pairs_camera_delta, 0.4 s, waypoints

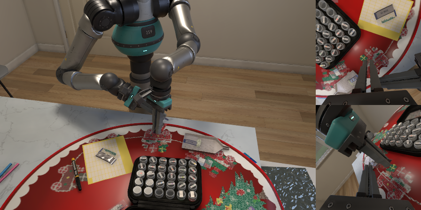R 16 38 913, 84 53 -6, -53 84 5, 0. L -4 84 890, -6 83 56, -67 -45 59, 7. Camera 694, -1 -79 -61

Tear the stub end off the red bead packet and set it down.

R: position x=-51 y=-1 z=+5 rotation rx=+6.2 ry=-1.5 rz=+5.2 grip=+2 | L: position x=-2 y=+4 z=+1 rotation rx=-0.2 ry=+0.0 rz=+0.2 grip=-2
